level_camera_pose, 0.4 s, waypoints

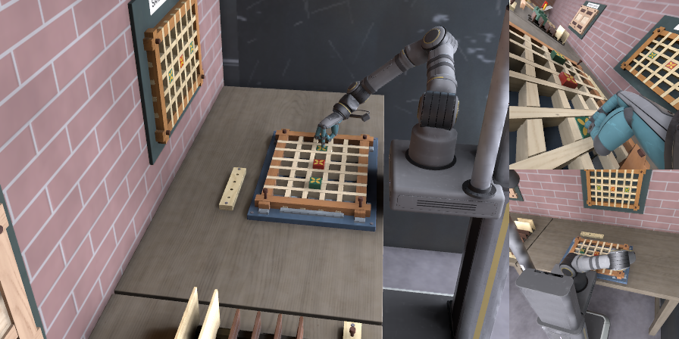R 208 1037 1768, -23 94 -24, -83 -32 -45, 0, tips 18 37 67, 15 39 104, 5 37 63. Base. Camera 1072, -1 54 84, 100 2 0
R552759692477594476417468455000t500500500i500500500m500500500 B500500500

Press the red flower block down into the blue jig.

R550753682480594473423468445000t501500500i500501500
